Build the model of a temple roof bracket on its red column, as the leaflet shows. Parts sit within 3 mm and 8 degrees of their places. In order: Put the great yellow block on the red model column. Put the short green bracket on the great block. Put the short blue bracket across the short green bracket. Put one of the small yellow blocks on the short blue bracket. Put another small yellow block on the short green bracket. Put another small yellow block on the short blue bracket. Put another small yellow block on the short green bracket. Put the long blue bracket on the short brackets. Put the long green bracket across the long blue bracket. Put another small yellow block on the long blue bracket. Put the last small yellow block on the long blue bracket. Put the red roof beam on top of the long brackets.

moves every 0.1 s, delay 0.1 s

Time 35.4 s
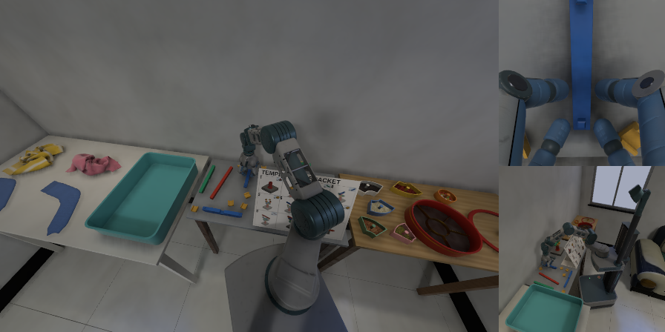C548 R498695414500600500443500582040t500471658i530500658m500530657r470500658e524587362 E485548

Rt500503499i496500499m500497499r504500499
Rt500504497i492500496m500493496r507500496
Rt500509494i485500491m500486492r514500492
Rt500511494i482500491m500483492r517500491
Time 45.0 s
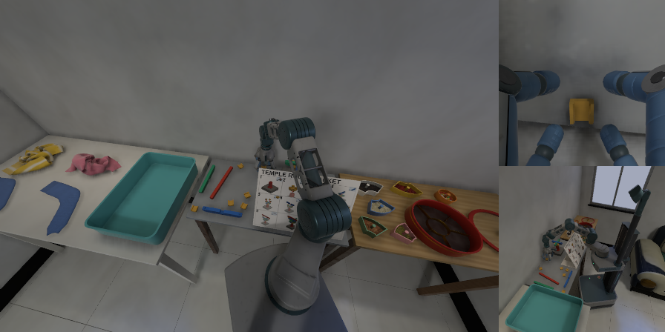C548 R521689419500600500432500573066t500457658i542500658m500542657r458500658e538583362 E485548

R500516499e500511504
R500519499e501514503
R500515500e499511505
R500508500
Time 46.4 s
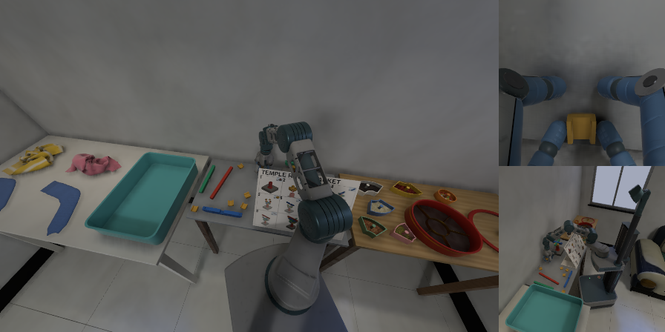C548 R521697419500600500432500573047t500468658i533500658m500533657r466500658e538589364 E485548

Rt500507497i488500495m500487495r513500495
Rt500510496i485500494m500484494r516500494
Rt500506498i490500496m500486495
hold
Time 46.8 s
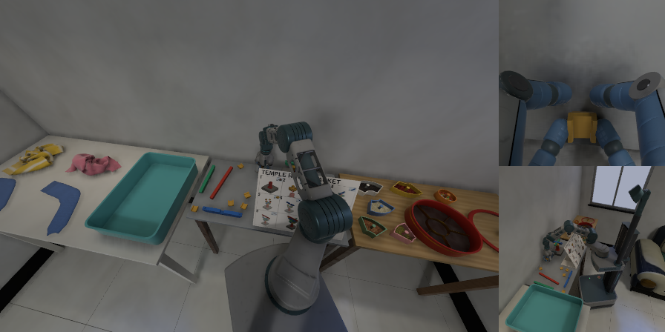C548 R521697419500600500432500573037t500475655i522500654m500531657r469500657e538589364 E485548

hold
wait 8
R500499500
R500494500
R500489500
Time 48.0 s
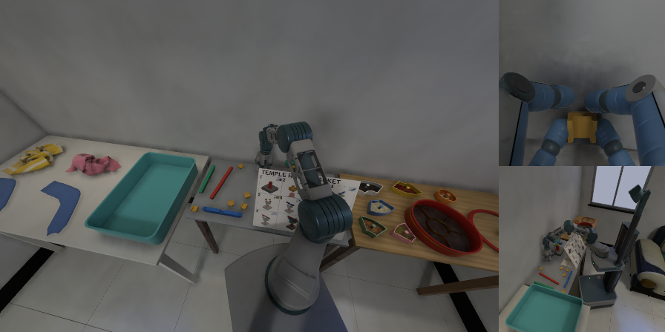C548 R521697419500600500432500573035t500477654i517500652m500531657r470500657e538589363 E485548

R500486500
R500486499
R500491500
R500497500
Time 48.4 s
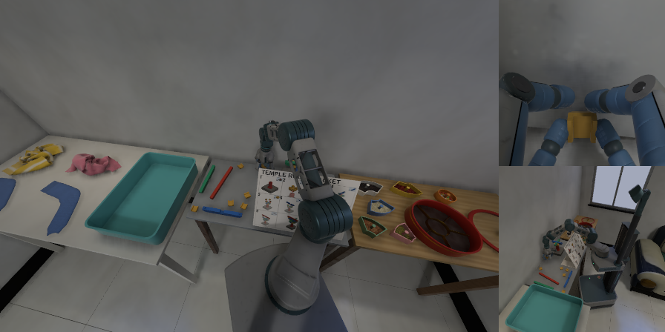C548 R521691419500600500432500573035t500477654i517500652m500531657r470500657e538585362 E485548

hold
hold
hold
R500492500t500499500i501500501m500488496r512500495
R500483499i502500501m500489496r511500496
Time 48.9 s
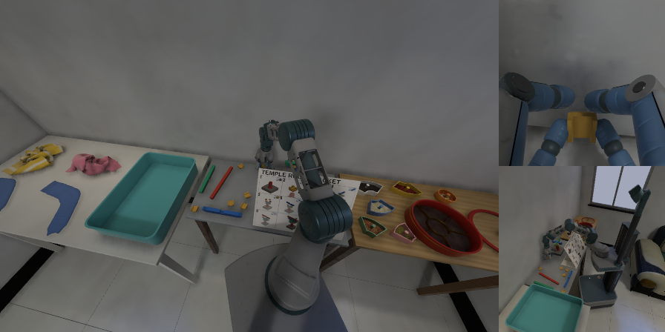C548 R521691419500600500432500573035t500477654i517500652m500531657r470500657e538585362 E485548

R501470499t500498500i503500501
R503461498500501500500i503500501m500490496r510500496
R505453496500502500500t500499501m500490497
R508451493500502500500t500499501r510500497
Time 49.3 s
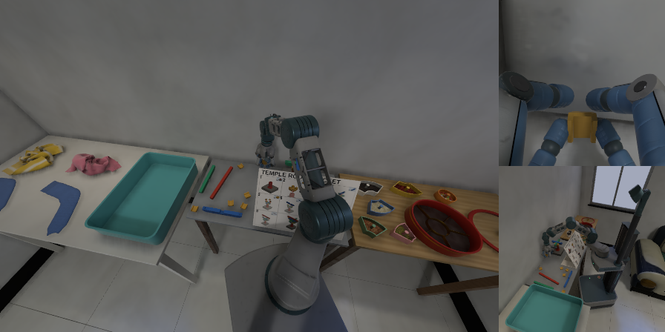C548 R522680419500600501432500573037t500476654i520500653m500531657r470500657e539579358 E485548

R513452490500502500500
R520456485500503500500m500490497r509500497e518478474
R530466479500503500500
R538477476500503500500m500491497
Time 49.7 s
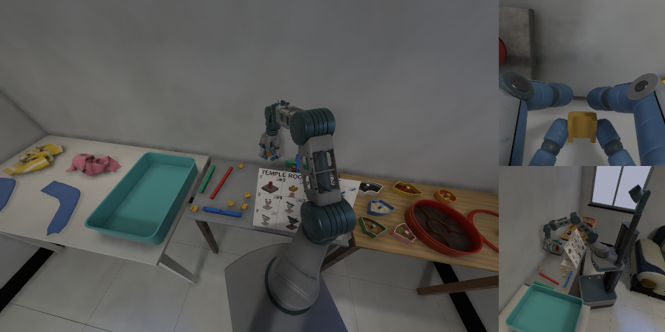C548 R528660414500600502435499576038t500475655i520500653m500531657r469500657e545568348 E485548

R544483481500502500500i501500501
R547485489500502500500
R549486500500503500500
R548489509
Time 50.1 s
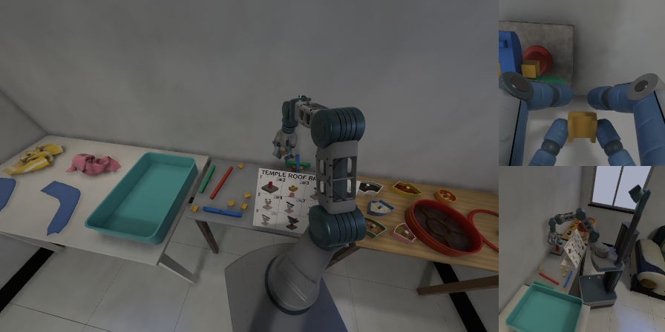C548 R545651407500600503437498578038t500475655i521500654m500531657r469500657e556561338 E485548

R543497513500502500500
R536506513
R523514508501501499500
R510518504
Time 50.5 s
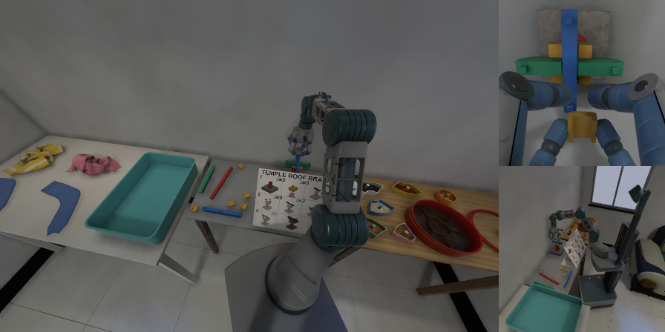C548 R564649412499600503440498580038t500475655i521500654m500531657r469500657e563564341 E485548

R502513501
R500506500
hold
hold
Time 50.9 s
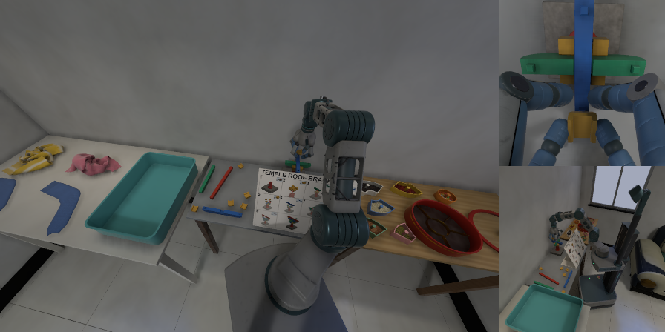C548 R566655413500600503440497580038t500475655i521500654m500531657r469500657e564565342 E485548

hold
hold
R500502499499500501500
R500504499
R500506499
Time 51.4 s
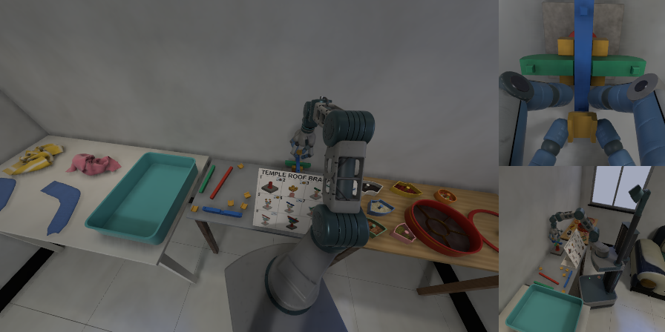C548 R566655412500600503440498580038t500475655i521500654m500531657r469500657e564565343 E485548

R500506499
R500506500
R500505500
hold
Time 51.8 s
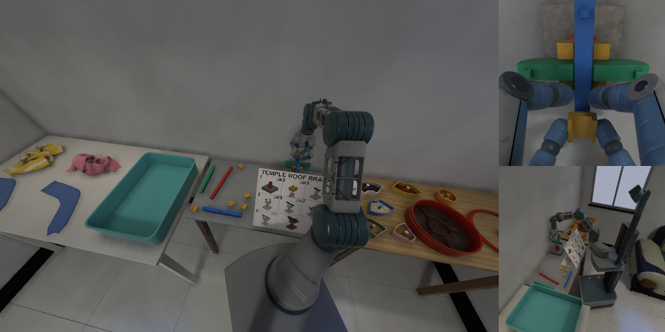C548 R566658412500600503440498580038t500475655i521500654m500531657r469500657e565566343 E485548

R500501500
hold
hold
hold
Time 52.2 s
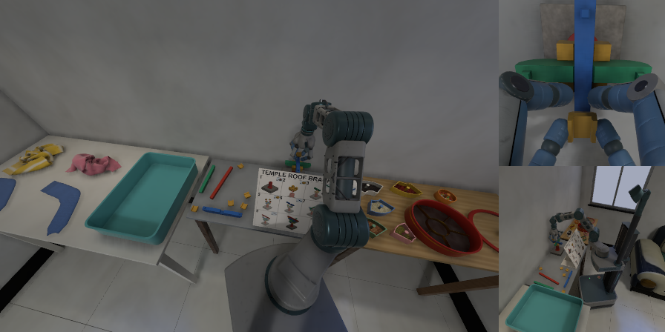C548 R566658412500600503440498580038t500475655i521500654m500531657r469500657e565566343 E485548

Rt500499500
Rt500496501i504500501m500495498r505500498
Rt500490502i513500503m500503500r496500500
Rt500486502i518500503m500508500r491500500
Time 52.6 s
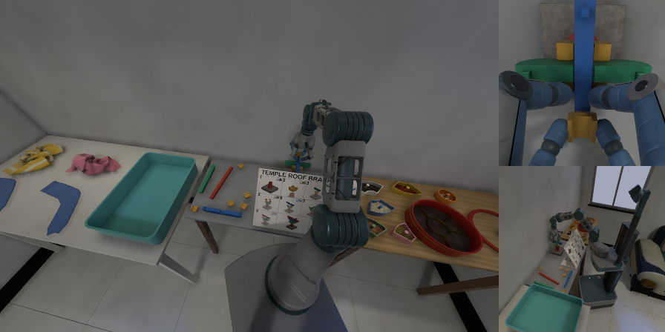C548 R566658412500600503440498580040t500472655i523500654m500532657r469500657e565566343 E485548

Ri516500503m500509501r491500501
Rm500508500r492500500
Rm500504500r496500500
Rm500501500r499500500
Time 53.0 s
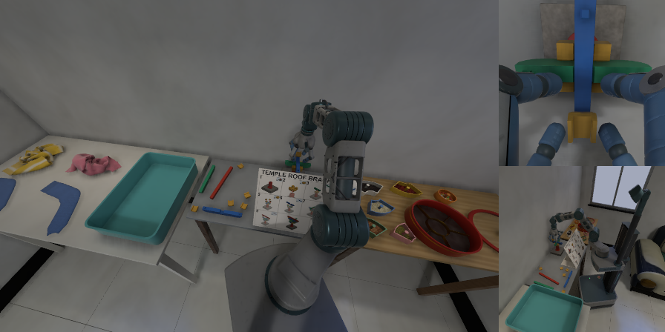C548 R566658412500600503440498580062t500460657i540500658m500541657r460500657e565566343 E485548

R499500499
hold
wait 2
R500499500
R500493500
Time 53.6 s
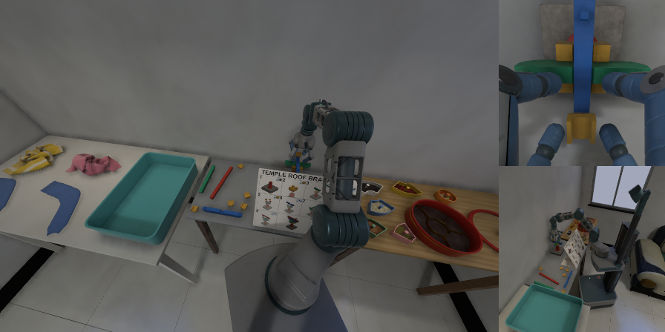C548 R566658412500600503440498580062t500460657i540500658m500541657r459500657e564566343 E485548

R500486500
R497477500e500497494
R491473500
R477482500499501500500
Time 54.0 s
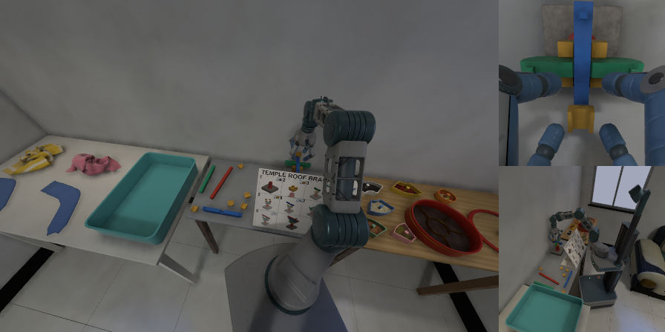C548 R566653412500600503440498580062t500460657i540500658m500541657r459500657e564565341 E485548

R462496501499502500500
R451508502499502500500
R449515502499502500500
R449520502499503500500
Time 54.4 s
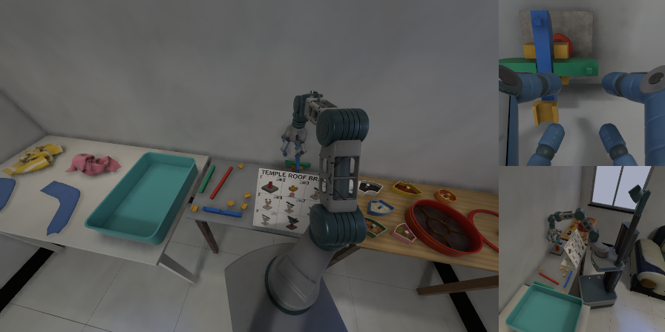C548 R552649412500600502442498581062t500460657i540500658m500541657r459500657e558564342 E485548

R448522502499503500500
R448522501499503501500
R449521500499503501500
R449522498499503500500e473512511
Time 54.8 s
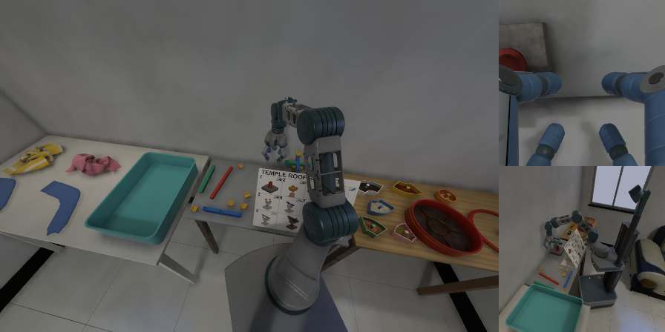C548 R529658413500600500446500584062t500460657i540500658m500541657r459500657e546566347 E485548

R449522495500502500500
R451522489500502501500
R455522482499503501500
R462522471499503500500
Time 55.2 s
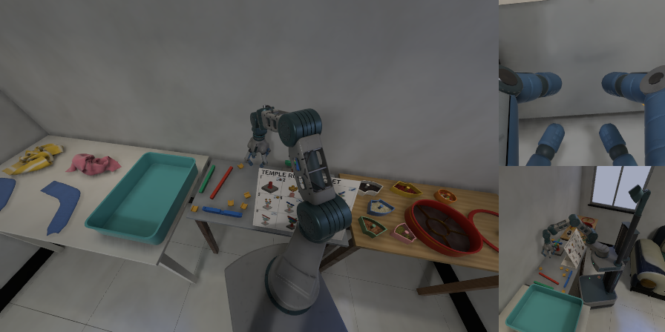C548 R508668410500600499449501586062t500460657i540500658m500541657r459500657e534571351 E485548

R471521462499503500500
R485517453499503501500
R496515449
R502517450499502501500e505491479
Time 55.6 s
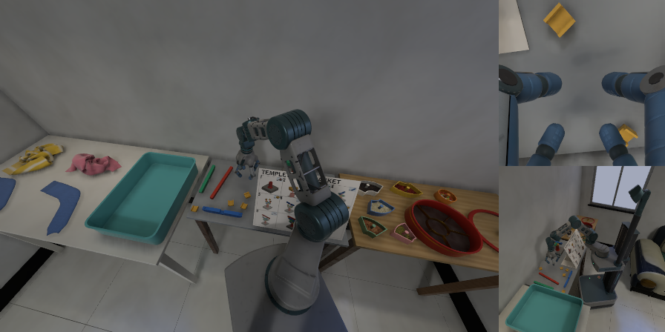C548 R496677394500600498453502588062t500460657i540500658m500541657r459500657e528569347 E485548

R502521455499502500500e501496484
R502523470e498504493
R501522485499501500500e496507501
R501514495
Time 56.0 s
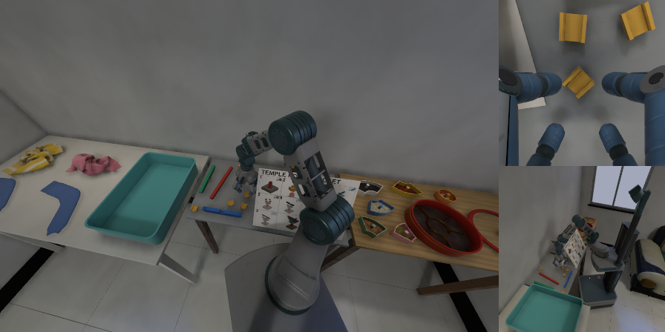C548 R497685376500600497455502589062t500460657i540500658m500541657r459500657e528567340 E485548

R500506499
hold
hold
hold
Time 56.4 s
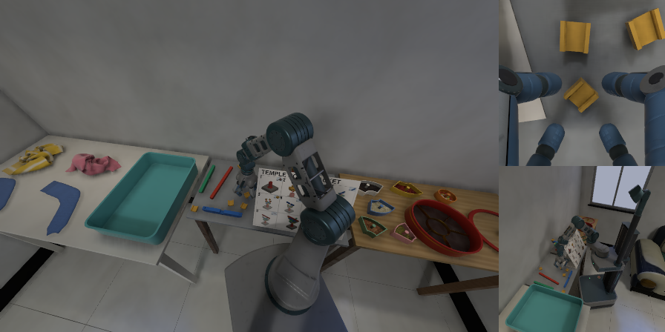C548 R497689375499600496456503590062t500460657i540500658m500541657r459500657e527569341 E485548

R501503499t500504500i495500499m500495500r505500500
R501508499
R501513499500499500500t500504500i495500500m500495500r505500500
R500515500i496500499m500497499r503500499
R500515500t500505499i492500498m500492498r508500498
